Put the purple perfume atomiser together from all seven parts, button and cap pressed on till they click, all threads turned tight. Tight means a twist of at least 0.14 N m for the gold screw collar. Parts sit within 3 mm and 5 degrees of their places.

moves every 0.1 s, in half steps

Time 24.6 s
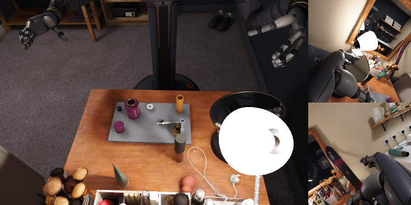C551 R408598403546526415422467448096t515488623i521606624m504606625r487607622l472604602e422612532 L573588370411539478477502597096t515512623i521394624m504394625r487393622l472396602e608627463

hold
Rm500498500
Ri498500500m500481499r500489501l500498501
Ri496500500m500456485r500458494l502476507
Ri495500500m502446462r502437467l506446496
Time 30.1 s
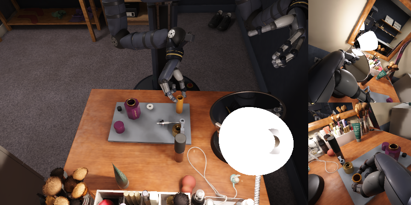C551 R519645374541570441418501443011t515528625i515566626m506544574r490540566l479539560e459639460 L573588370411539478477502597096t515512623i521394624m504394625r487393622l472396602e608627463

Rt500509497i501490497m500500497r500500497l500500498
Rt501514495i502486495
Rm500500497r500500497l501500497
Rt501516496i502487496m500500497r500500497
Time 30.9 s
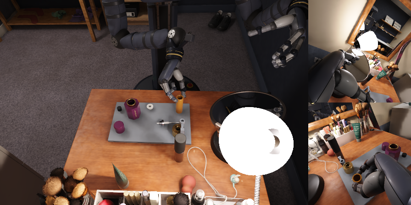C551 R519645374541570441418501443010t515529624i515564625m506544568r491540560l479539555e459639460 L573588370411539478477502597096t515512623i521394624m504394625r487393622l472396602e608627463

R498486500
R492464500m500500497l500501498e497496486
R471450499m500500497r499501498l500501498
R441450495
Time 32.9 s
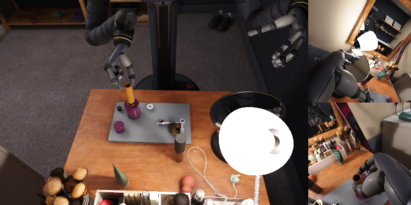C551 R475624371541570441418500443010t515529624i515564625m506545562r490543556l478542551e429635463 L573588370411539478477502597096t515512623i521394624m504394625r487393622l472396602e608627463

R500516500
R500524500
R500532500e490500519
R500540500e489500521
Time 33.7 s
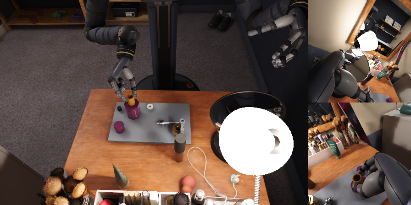C551 R475640371541570441418500443010t515529624i515564625m506545562r490543556l478542551e426636471 L573588370411539478477502597096t515512623i521394624m504394625r487393622l472396602e608627463

R500526500
R500518500
R500510500
R500504500
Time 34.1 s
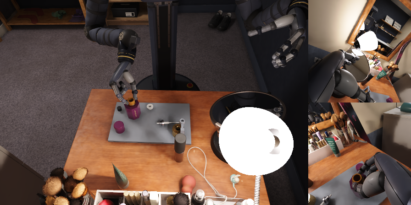C551 R475643371541570441418500443010t515529624i515564625m506545562r490543556l478542551e426636473 L573588370411539478477502597096t515512623i521394624m504394625r487393622l472396602e608626463

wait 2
Rt501507498i501493498
Rt500499500i500499500
Rt500498500i500501500
Rt500497500i500503500
Rt500497500i500504500
Rt500497500
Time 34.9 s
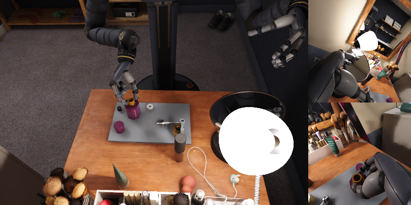C551 R475643371541570441418500443016t515525624i515568625m506545562r490543556l478542551e426636473 L573588370411539478477502597096t515512623i521394624m504394625r487393622l472396602e608627463

Ri500502500m500499503r500499502l500499501
Ri500501500m500499506r500497503l501497503
R496492509t500497500i500503500r500498506l501498505 L490510509500504502500t500492501i500508501m500508500r500509500l500506503
R489480523498502500500t500497500i500503500m500500506r500499504 L475528524500510502500t500489501i500512501m500512500r500512500l500509505
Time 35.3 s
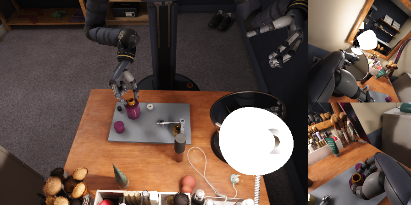C551 R474642373541570441418500443020t515523624i515571626m506544568r490540561l479539555e426636473 L572590371410538480479502598093t515507624i521400625m504399625r488399622l472399604e608627463

R491480539500510500500t500496500i500503500m500500506r500500503l500500502 L458544541499516504500t500487501i500513501m500512500r500512500
R501496555502522501500i500502500r500500502l500500502e529512534 L444556552499522506500t500494500i500503500m500501500r500506500l501505502
R516514560502530501500r500500502e552518537 L437566554500524508500t500485501i500507501m500504500r500506500l501505502
R530524557502532501500m500500501r500500502e568520537 L435572548500524508500t500497500i500502500r500503500l500501500
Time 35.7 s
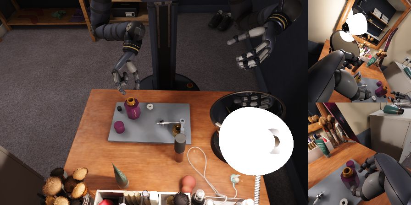C551 R475642384529571435409500458024t515520624i515574626m506544573r490540563l478539557e431638480 L559603383406534495495502600070t515493625i521410626m504407625r488409622l473407608e601633474

R544530539502532501500m500500501r500500502l500500502e575520511 L434576534502524508500t500499500i500503500m500505500r500503500l500503501
R554532510502534501500r500500502e578516472 L431580514502524508500t500500499i500498500m500501500
R558530486502534501500r500500502e588512455 L431584496502524508500t501478498i500509500m500506500
R560530474504532499500l501500501 L433586485501524506500t500501500i500501500m500502500
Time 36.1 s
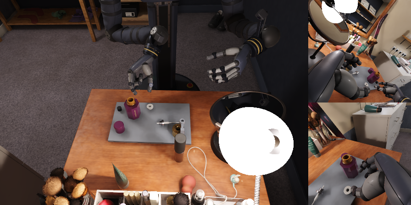C551 R486649386511572431401499483024t515520624i515574626m506544574r490540566l478539559e449641477 L543621385405528513513501599055t516483624i521415626m504412625r488411622l473409608e592637479

R547530475504524499500 L432586483501524506500
R524530480502514500500 L432584483501524506500i500496499m500499500l500501501e474500461
R507526488 L439574485503522505500e489494462
L454556488503516503500l500500501e496494466
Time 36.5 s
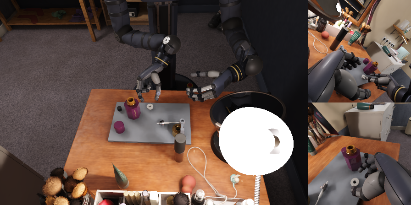C551 R491655382505573432400500492024t515520624i515574626m506544574r490540566l479539559e461641473 L530638382407523530531500595068t515494625i521412625m504412625r488411622l472410609e587637471

R500502498500500500500 L471534492500508502500e501496477
L489514496500502500500
L500502500
hold
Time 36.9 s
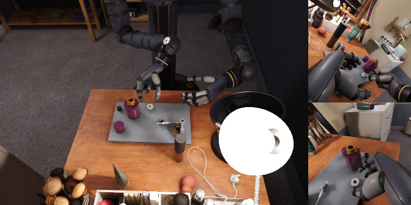C551 R491655382505573431400500493024t515520624i515574626m506544574r490540566l479539559e461641473 L527641382408522532533500594068t515494625i521412625m504412625r488411622l473411609e587637468

R498500500
hold
R500502500
R501512496
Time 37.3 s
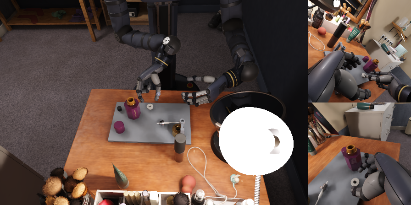C551 R491655381505573431400500492024t515520624i515574626m506544574r490540566l479539559e460641473 L527641382408522532533500595068t515494625i521412625m504412625r488411622l473411609e587637468

R500524492
R500526490
R502522489t500504500i500495500
R502518491t500503500i500496500
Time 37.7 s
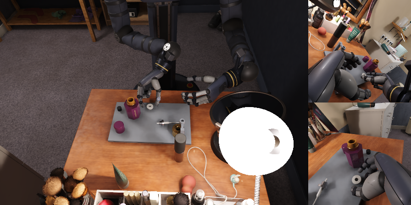C551 R491660379505573431400500492023t515520624i515573626m506544574r490540566l479539559e461641472 L527641382408522532533500595068t515494625i521412625m504412625r488411622l473411609e587637468

R501514496t501508499i501492498m500500498r500501498l500500498
R500508498t501500500i500498499m500500501r500501500l500500501
Rt500503499i500495499m500500499r500500499l500500499
Rt499499501i499502501m500500501r500500501l500500501 L500500500
Rt500502500i500499500
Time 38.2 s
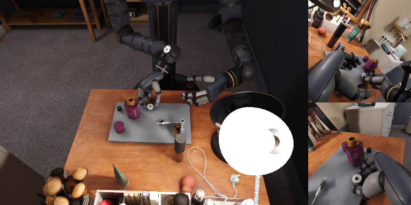C551 R491662379505573431400500492015t515525624i515567625m506543574r490540566l479539559e461641472 L527641382408522532533500595068t515494625i521412625m504412625r488411622l473411609e587637468

Rt500501501i500500501
Rt500504500i500497500
Rt500504500
Rt500505500i500496500
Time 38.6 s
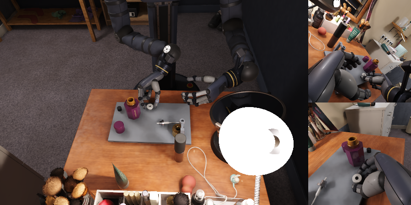C551 R491662379505573431400500492012t515528624i515566625m506543574r490541566l479539560e461641472 L527641382408522532533500595068t515494625i521412625m504412625r488411622l473411609e587637468

Rt500502499i500497499
Rt500506498i501493498m500500498r500500498l500500498
Rt500511497i501489497m500500497r500500497l501500497
Rm500500497
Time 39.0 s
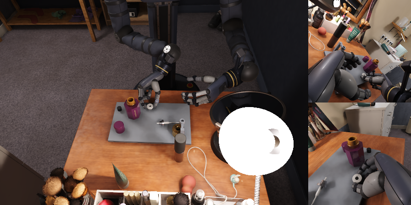C551 R491662379505573432400500492010t515529624i515564625m507544572r490541564l479539557e461641472 L527641382408522532533500595068t515494625i521412625m504412625r488411622l473411609e587637468

Rm500500497r500500497l501501497
Rm500500497r500500497
Rm500500497l500500498
Rm500500497r500500497l500500498
R500496502
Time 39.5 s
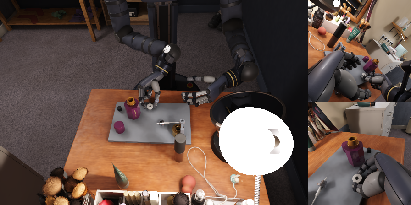C551 R491662379505573432400500492010t515529624i515564625m507544568r491540560l479540554e461641472 L527641382408522532533500595068t515494625i521412625m504412625r488411622l473411609e587637468

R499482515m500500497r500501497l500501498
R496464528500498500500e489500513
R489444525500494500500t501509498i502492498m500500497r499501498l500501498e479500509
R482428512500492500500t500505499i501495499m500501498r499501499e479500499
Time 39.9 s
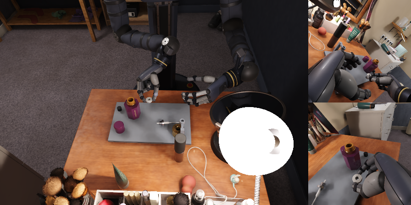C551 R490655383507573432400500490010t515529624i515564625m507544564r490541557l479541552e458641474 L527641382408522532533500595068t515494625i521412625m504412625r488411622l473411609e587637468

R474418494500490500500t500506499i501494499m500501499e479500482
R465414475500486500500t501508498i501493498r500501499e478498466
R456432461500486500500t501507498i501494498e471496462
R448456453500486500500t500504499i500496499m500500501r500500501l500500501
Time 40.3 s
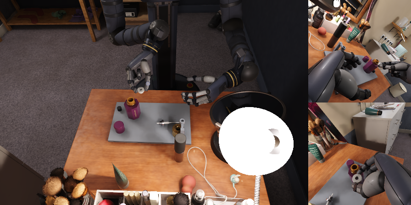C551 R483637379513573433402500481011t515529624i516565625m507545563r490542556l478541551e453641468 L527641382408522532533500595068t515494625i521412625m504412625r488411622l473411609e587637468

R451486458498488500500m500500502l500500502
R464506469498492500500m500499502r500500502
R482510484m500500502
R495504495
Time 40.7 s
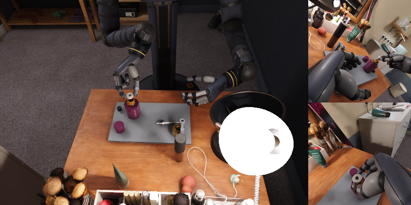C551 R475637372518573433403500475011t515528624i515565625m507544565r490542558l478541553e446640466 L527641382408522532533500595068t515494625i521412625m504412625r488411622l473411609e587637468

Rl501499501
Rr500499501
hold
R500506500500500502500
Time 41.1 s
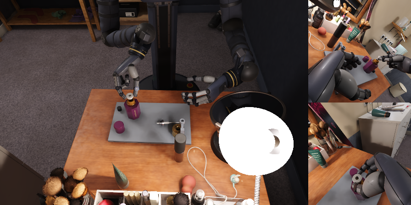C551 R475637372517573433403500475011t515528624i515565625m507544566r490541559l479540554e446640466 L527641382408522532533500595068t515494625i521412625m504412625r488411622l473411609e587637468

R500514500
R500514500499500502500
R500512502
R500510502
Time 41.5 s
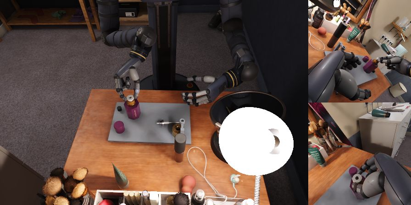C551 R475640372516572433403498475011t515528624i515565625m507544566r490541559l479540554e446640467 L527641382408522532533500595068t515494625i521412625m504412625r488411622l473411609e587637468

R500510500
R500508498
R500508500
hold
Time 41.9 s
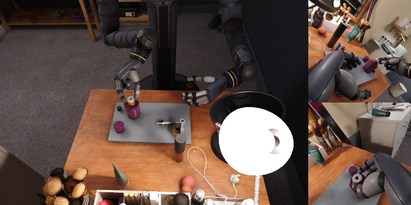C551 R475642372516572433403498475011t515528624i515565625m507544566r490541559l479540554e446640468 L527641382408522532533500595068t515494625i521412625m504412625r488411622l473411609e587637468

hold
Rt500505499i501494499
Rr500501499
Rt500504499i501495499
Rt500501500i500499500r500500499
Rt500499500i500501500r500499500
Rt500498500i500503500
Rt500497500i500503500
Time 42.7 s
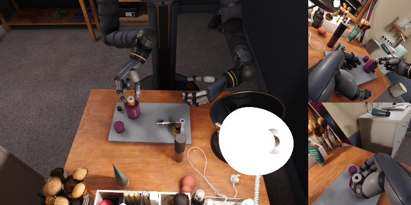C551 R475642372516573433403498475014t516527624i515567625m507545566r490541559l479540554e446640468 L527641382408522532533500595068t515494625i521412625m504412625r488411622l473411609e587637468

Rt500497500i500503500
Rm500499503r500500502l500500502
Rm500499505r500499504l500498503
R500496500t500496500i500503500m499500506r500499504
R501478498500498502500m499500504r500500504l501499502e496496484
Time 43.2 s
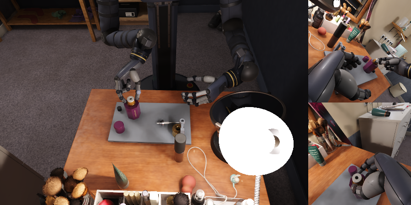C551 R475642372516572433403498475017t516524624i515570626m507543570r490540562l479539556e446640468 L527641382408522532533500595068t515494625i521412625m504412625r488411622l473411609e587637468

R507460494502492501500t500501500i500499500m500500503r500500503l500501503e498496472
R512466489509480502500t500507499i500493499m500500501l500501502e493494471
R517482486513470503500t500503500i500497500m500500501e485492473
R521492483514466505500t500503500i500497500e480490474
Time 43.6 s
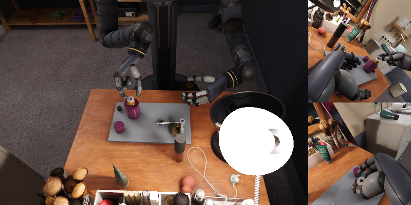C551 R478635370523577440408498462014t516526624i516567625m506543573r490540566l479539559e444639462 L527641382408522532533500595068t515494625i521412625m504412625r488411622l473411609e587637468

R523498482512466506500t500506499i500494499m500500499r500500498l500500499e479490472
R523502482512466507500t499500500i500498500m500500501r499500500l500500501
R523502482512464507500i499502500m500500501r500500501
R523504482512464507500
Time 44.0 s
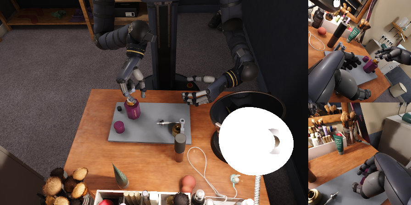C551 R483636366533583455421498438012t515527624i515566625m506543574r490540565l478539560e439636456 L527641382408522532533500595068t515494625i521412625m504412625r488411622l473411609e587637468

R523506484512464509500
R523510484511464510500
R523512484509466510500
R521514485509466510500
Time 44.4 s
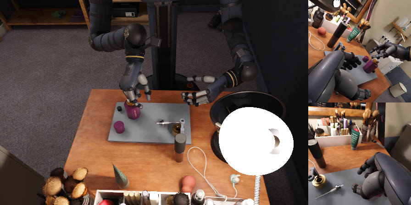C551 R489638363536589472441499419014t515526624i515568625m506543574r490540566l478539560e436634449 L527641382408522532533500595068t515494625i521412625m504412625r488411622l473411609e587637468

R519516485507466513500
R519518485507464513500e479480472
R520518487507464513500e481480470
R520518487505466513500
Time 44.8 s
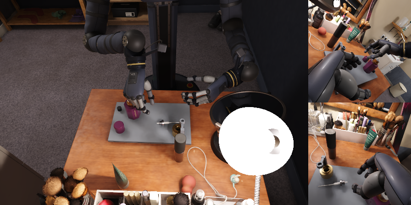C551 R493642361533594487465499406014t515526624i515568625m506543574r490540566l478539560e432629443 L527641382408522532533500595068t515494625i521412625m504412625r488411622l473411609e587637468

R522518487503466514500
R520518487503466514500
R520520489503466514500
R518520490501464514500
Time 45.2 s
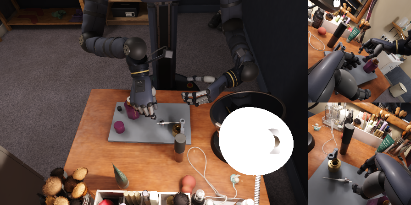C551 R497647358524597497491500400014t515526624i515568625m506543574r490540566l478539560e432626437 L527641382408522532533500595068t515494625i521412625m504412625r488411622l473411609e587637468

R516522490501466512500
R511528495500478508500
R508530498499488504500
R504520501500494502500
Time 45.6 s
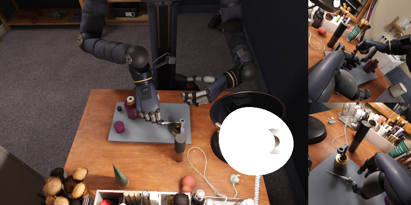C551 R500653357517598502509500400014t515526624i515568625m506543574r490540566l478539560e431624435 L527641382408522532533500595068t515494625i521412625m504412625r488411622l473411609e587637468

hold
hold
R500512500
R500526500
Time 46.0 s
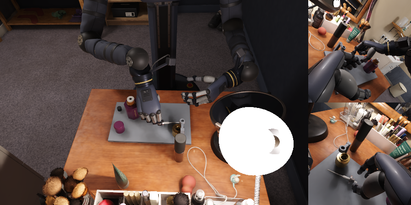C551 R500655357517599502510500401014t515526624i515568625m506543574r490540566l478539560e431625435 L527641382408522532533500595068t515494625i521412625m504412625r488411622l473411609e587637468

R502528500
R502524500t500503500i500496500
R502520501i501497500l501500499
R502516501t501507499i501493499m500500497r500500498l501500498
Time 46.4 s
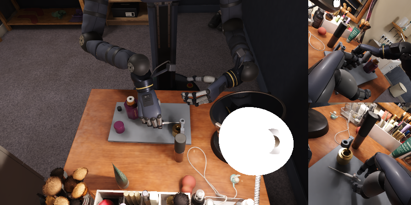C551 R500660357517598502510500401011t515528624i515565625m506543574r490540566l479539560e432626437 L527641382408522532533500595068t515494625i521412625m504412625r488411622l473411609e587637468

R500508500t500499500i500499500m499500500r499500500l501500500
Rt500503499i500496499m500500499r499500500l500500499
Rt500499501i500501501m500500502r500500501l500500501
R500500500t500502501i500497501
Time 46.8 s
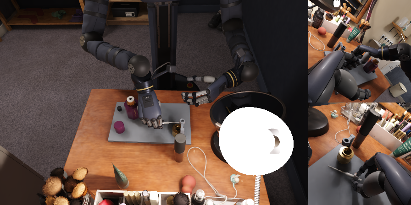C551 R500661357517598502510500401007t515531624i516562625m506543573r490540566l479539559e432626437 L527641382408522532533500595068t515494625i521412625m504412625r488411622l473411609e587637468

Rt500502501
Rt500504500i500494500
Rt500505500i501493500
Rt500501500i501496500
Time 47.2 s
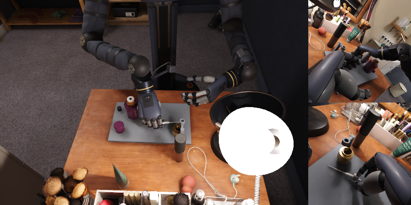C551 R500661357517598502510500401003t515533625i516559627m506543575r490540566l479539560e432626437 L527641382408522532533500595068t515494625i521412625m504412625r488411622l473411609e587637468

Rt500505498i501494497m500500499r500500499l500500499
Rt501510497i501491496m500500497r500500497l500500498
Rt501513496i501489496l501500497
Rm500500497r500500497
